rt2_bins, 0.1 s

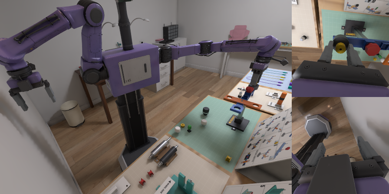R 204 -487 397, 0 0 -100, 0 -100 0, 94. L 495 594 263, 1 -3 -100, 18 -98 3, 40. Base. Camera 850 -295 682, -77 36 -53, 48 87 -10

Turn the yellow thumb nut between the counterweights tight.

0 128 128 128 128 128 128 0 128 128 128 127 129 169 147 128 128 128
